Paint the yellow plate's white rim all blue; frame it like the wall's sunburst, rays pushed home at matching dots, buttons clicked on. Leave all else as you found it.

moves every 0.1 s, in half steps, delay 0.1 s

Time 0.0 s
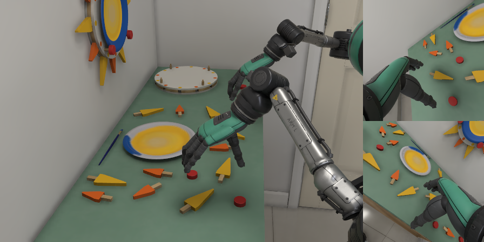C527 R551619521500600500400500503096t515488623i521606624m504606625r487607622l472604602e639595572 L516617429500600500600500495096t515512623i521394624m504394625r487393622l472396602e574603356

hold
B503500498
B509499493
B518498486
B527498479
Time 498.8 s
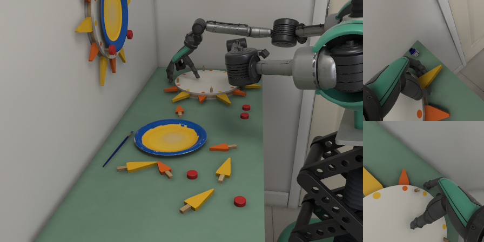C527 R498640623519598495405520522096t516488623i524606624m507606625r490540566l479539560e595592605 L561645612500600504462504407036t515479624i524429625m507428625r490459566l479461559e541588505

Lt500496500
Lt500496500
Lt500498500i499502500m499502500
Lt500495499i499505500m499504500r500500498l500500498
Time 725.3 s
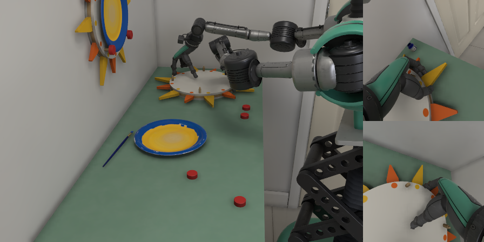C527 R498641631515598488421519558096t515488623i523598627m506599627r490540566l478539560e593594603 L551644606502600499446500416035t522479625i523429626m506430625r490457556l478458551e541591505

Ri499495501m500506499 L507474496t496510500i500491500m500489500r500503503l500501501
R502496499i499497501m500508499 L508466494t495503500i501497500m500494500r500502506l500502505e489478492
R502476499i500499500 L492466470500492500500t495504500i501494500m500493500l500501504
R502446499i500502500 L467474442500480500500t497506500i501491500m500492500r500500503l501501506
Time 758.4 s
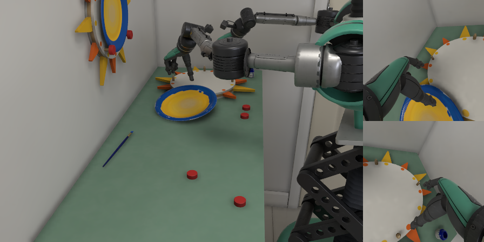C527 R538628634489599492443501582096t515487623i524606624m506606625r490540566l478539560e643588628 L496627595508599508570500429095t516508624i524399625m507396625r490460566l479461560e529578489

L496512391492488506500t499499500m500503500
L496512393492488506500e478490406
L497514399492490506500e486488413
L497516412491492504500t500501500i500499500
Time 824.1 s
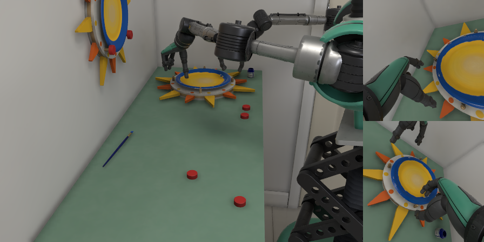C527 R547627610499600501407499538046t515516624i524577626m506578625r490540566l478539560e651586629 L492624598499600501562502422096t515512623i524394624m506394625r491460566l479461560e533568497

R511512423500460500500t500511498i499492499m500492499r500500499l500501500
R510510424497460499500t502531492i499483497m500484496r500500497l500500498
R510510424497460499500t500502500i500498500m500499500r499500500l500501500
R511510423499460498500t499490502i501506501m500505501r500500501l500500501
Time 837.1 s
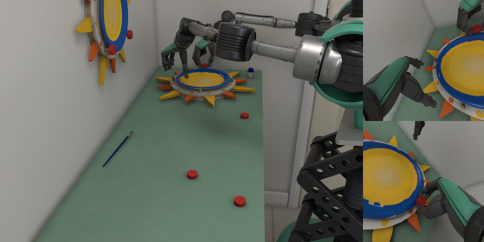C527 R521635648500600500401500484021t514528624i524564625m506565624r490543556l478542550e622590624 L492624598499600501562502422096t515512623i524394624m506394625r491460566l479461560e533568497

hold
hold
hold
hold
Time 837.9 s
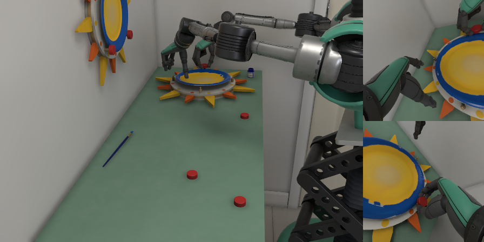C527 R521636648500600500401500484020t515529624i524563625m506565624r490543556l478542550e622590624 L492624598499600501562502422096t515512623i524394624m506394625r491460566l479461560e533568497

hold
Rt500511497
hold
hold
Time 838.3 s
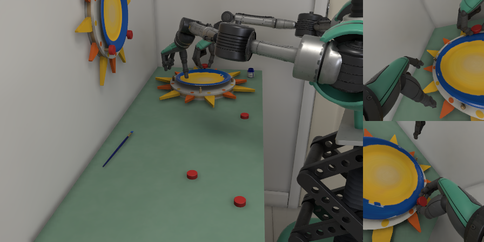C527 R521636648500600500401500484021t516529624i524563625m506565624r490543556l478542550e622590624 L492624598499600501562502422096t515512623i524394624m506394625r491460566l479461560e533568497

hold
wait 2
R502496499t500505499i500498499m500497499
R501494497t500499500i500501500m500501500
R499494498
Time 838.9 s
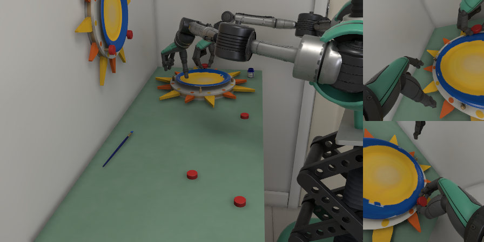C527 R521635648500600500401500484021t516528624i524564625m506565624r490543556l478542550e622590624 L492624598499600501562502422096t515512623i524394624m506394625r491460566l479461560e533568497

R500496500t500498500i500502500m500502500
R498496501t500498500i500502500m500502500
R499496503t500497500i500504500m500503500
R498490501t500493500i500508500m500507500r500499502l500499501
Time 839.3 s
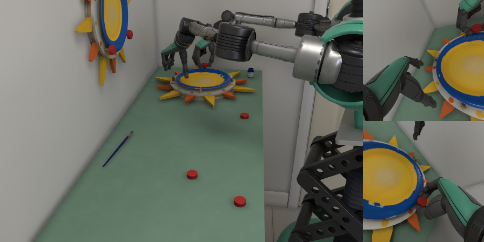C527 R521635648500600500401500484026t515526624i524566625m506568625r490543556l478542550e622590624 L492624598499600501562502422096t515512623i524394624m506394625r491460566l479461560e533568497

R500484500r500498506l501498505
R502476499i500505500m500504501r500498504l500498504
R504474500r500498507l501498506
R512478501i500501500
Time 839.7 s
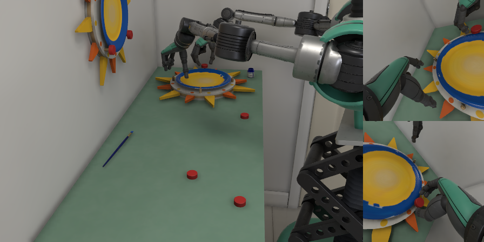C527 R521631648500600500401500484039t515520624i524573625m506574625r490541560l478540554e622589624 L492624598499600501562502422096t515512623i524394624m506394625r491460566l479461560e533568497

R521488503r500499505l501500504
R531496505r500500502l500500502
R534502506m500501500r500500502l500500502
R523510502r500500501
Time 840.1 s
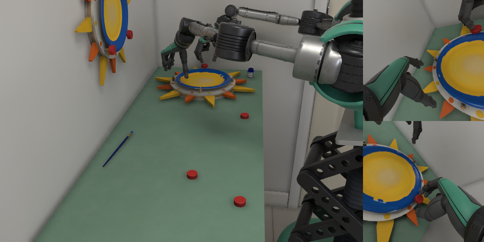C527 R526629649500600500401500484040t515519624i524574625m506574625r490540565l479539559e626588625 L492624598499600501562502422096t515512623i524394624m506394625r491460566l479461560e533568497

R511518499
R502522499
R500520500
R500522500
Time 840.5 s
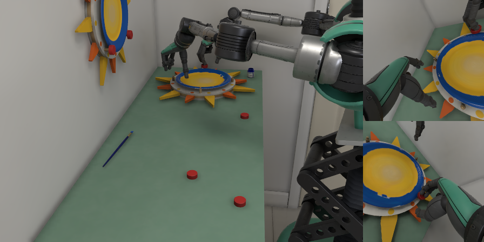C527 R528632649499600500401499484039t515519624i524573625m506574625r490540566l478539560e629589626 L492624598499600501562502422096t515512623i524394624m506394625r491460566l479461560e533568497

R501528502i500502501
R501528502500500496500
hold
Ri500504501m500503501
hold
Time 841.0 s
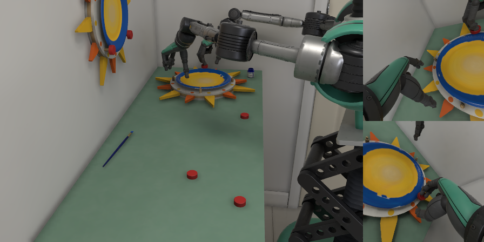C527 R527632649498600500401498484038t515519624i524572625m506572624r490540566l478539560e629590626 L493624597499600502562502422096t515512623i524394624m506394625r491460566l479461560e533568497

Ri500505502m500504502
hold
Ri500506502
Rm501504501
Rm501505501
R501528502i500507501
hold
hold
Ri500508501
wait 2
R498506501t500499500i500510501m500505502 L497504481
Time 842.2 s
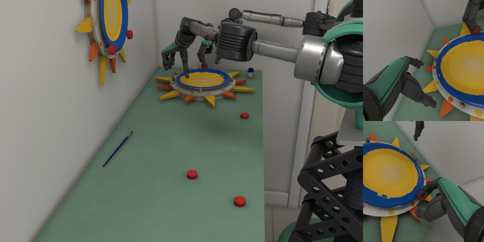C527 R528632649497600500401497484040t515519624i524573625m507575625r490540566l478539560e629590626 L493623597499600502562502422096t515512623i524394624m506394625r491460566l479461560e533568497

R498486496m500506502e497484504 L499504453e473478444
R499472480502504495500i499510500 L501502424e463466416
R506466457501508497500i500499499m500502500 L504496404499500498500
R517478425500514500500i500494499m500497499 L510494393
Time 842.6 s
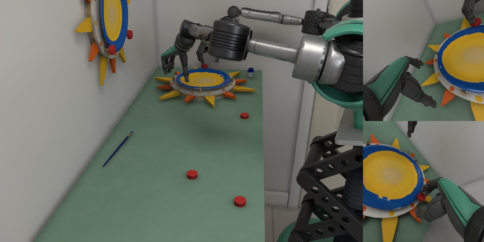C527 R527629647500600500401500485048t515519624i523583626m507580627r490540566l478539560e630588627 L492624587499600501562502422096t515512623i524394624m506394625r491460566l479461560e529564487

R523496402500518500500 L511498390
R526508389500520500500i500496500m500497499 L509500391497502499500
R526510389500522500500i500498500 L504502391e495486394
R527510387500522500500 L504500391e503486396
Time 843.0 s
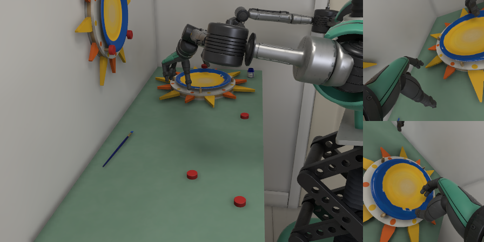C527 R532628627500600501400500498043t515518624i523577625m507577626r490540566l478539560e639587628 L494624565499600501562501421096t515512623i524394624m506394625r491460566l479461560e524561465

R526508385498522501500 L506500390
R526506385498522501500 L506498390
R528510384497522499500 L506502390
R526508385499522498500 L505502402496500497500
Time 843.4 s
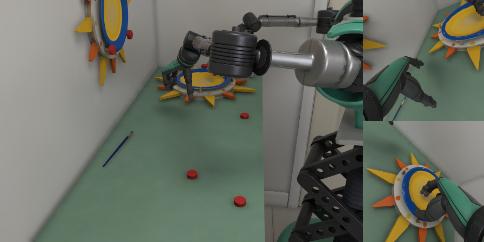C527 R538630605500600501401500513043t515518624i523576625m507576625r490540566l478539560e643587628 L496624543499600501562501421096t515512623i524394624m506394625r491460566l479461560e525559443

R524508386499522498500 L504502418
R524510386500522500500e451520491 L503500443e520502450
R527510387498522501500 L502500463e515500466
R527508387500522500500 L501500484e506500486
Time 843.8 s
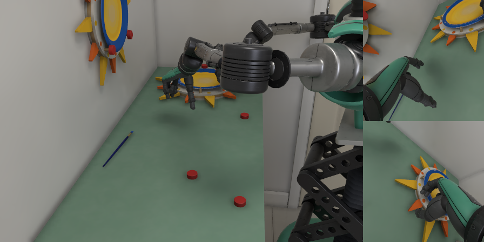C527 R543632582500600501404500528043t515518624i523576625m507576625r490540566l478539560e636591627 L496624529500600500562500421096t515512623i524394624m506394625r491460566l479461560e530561428

R527508387499522498500 L499500494e502502495
R524506386499520498500 Le501494502
R526508389499520498500
R522506404500518500500
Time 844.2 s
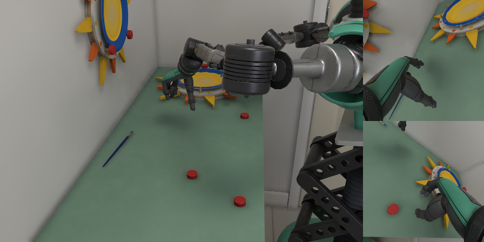C527 R548633559500600500409500542043t515518624i523576625m507576625r490540566l478539560e620598621 L496624527500600499562499421096t515512623i524394624m506394625r491460566l479461560e531561426

R519510424500514500500
R511504450500510500500
R507502468500506500500
R504500485
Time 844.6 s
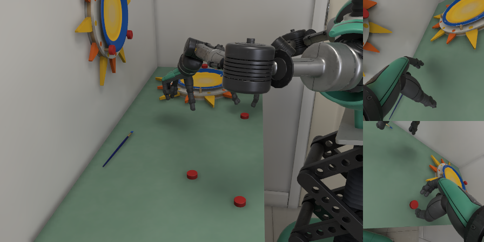C527 R552634545500600500414500550043t515518624i523576625m507576625r490540566l478539560e607603610 L496624527500600499562499421096t515512623i524394624m506394625r491460566l479461560e531561426

hold
hold
hold
hold
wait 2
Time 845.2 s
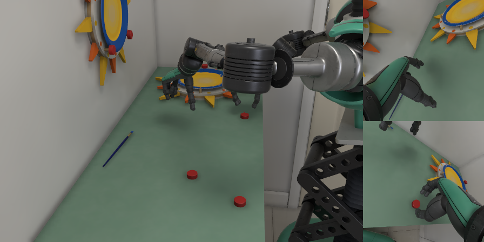C527 R552634544500600500414500551043t515518624i523576625m507576625r490540566l478539560e606604609 L496624527500600499562499421096t515512623i524394624m506394625r491460566l479461560e531561426

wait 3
R500522504
R499542507
R500548509
R498536505
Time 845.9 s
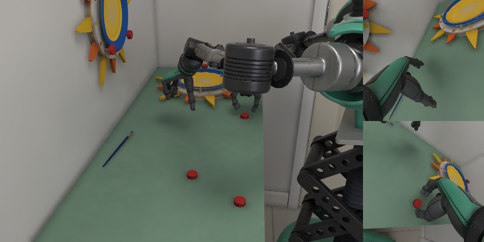C527 R552640545500600500414500551043t515518624i523576625m507576625r490540566l478539560e608605609 L496624527500600499562499421096t515512623i524394624m506394625r491460566l479461560e531561426

R499530503e504506505
R500524500
R500514500
R500504500
